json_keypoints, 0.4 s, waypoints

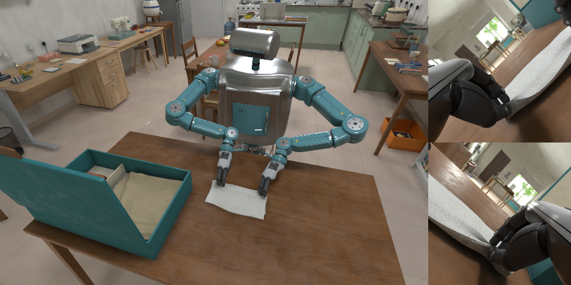R 544 -38 831, 44 0 -90, 90 0 44, 3, tips 16 41 123, 22 59 125, 4 58 125. L 547 141 830, 43 -9 -90, -88 19 -44, 0, tips 17 -43 122, 22 -59 125, 4 -58 124. Base. Camera 1229 165 1592, -75 -26 -60, -31 95 -2
{"right": {"points": [490.7, -38.6, 938.6, 533.4, -38.1, 825.9, 553.7, -38.2, 835.8], "thumb": [15.8, 40.7, 122.9], "index": [21.6, 58.6, 125.3], "middle": [3.7, 58.0, 125.3]}, "left": {"points": [495.1, 152.0, 937.5, 538.2, 143.3, 825.4, 556.1, 139.4, 834.5], "thumb": [16.7, -43.2, 122.4], "index": [21.7, -59.1, 125.0], "middle": [4.3, -58.2, 124.0]}, "base": [0.0, 0.0, 0.000]}

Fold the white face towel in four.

{"right": {"points": [483.2, -38.2, 933.4, 529.8, -37.9, 822.4, 547.5, -37.9, 831.7], "thumb": [17.8, 56.5, 116.1], "index": [20.1, 45.7, 119.8], "middle": [4.7, 51.0, 122.3]}, "left": {"points": [487.7, 153.7, 932.5, 533.9, 143.7, 821.8, 551.2, 140.1, 831.1], "thumb": [17.3, -57.4, 116.1], "index": [20.5, -46.5, 120.6], "middle": [4.5, -54.5, 122.5]}, "base": [0.1, -0.2, 0.000]}
